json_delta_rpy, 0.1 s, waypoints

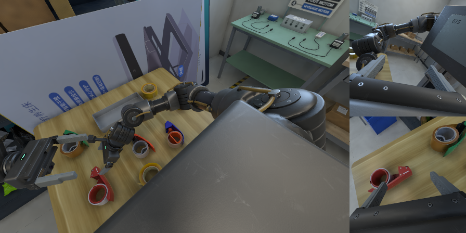R 477 49 131, 25 62 -74, 92 -38 0, 107. L 375 48 397, -51 -86 -7, -85 48 22, 107. Base. Camera 103 -50 758, 42 -39 -82, -69 -73 0

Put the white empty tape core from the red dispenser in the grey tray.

{"right": {"position": {"x": -0.2, "y": 0.0, "z": 0.3}, "rotation": {"roll": 0.2, "pitch": -0.1, "yaw": -0.4}, "grip": 0.64}, "left": {"position": {"x": 0.8, "y": 0.0, "z": -6.6}, "rotation": {"roll": 3.0, "pitch": 3.5, "yaw": 2.0}, "grip": 0.86}}
